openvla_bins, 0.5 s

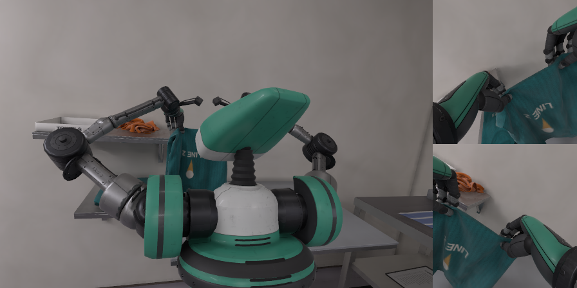R 1 -49 1029, -34 82 46, -23 -55 80, 3, tips 13 43 123, 25 58 126, 4 63 127, -12 57 120, -28 54 109. L -149 -54 989, 3 82 57, 9 56 -82, 0, tips 23 -46 122, 15 -60 126, 4 -53 125, -12 -49 122, -28 -52 109. Base. Camera 1354, 9 -98 -19

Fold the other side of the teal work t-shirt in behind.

128 128 128 128 128 128 0 128 128 128 128 128 128 128 128 128 128 128 128 128 128 128 128 128 128 128 128 128 0 128 128 128 128 128 128 128 128 128 128 128 128 128 128 128 131 14 127
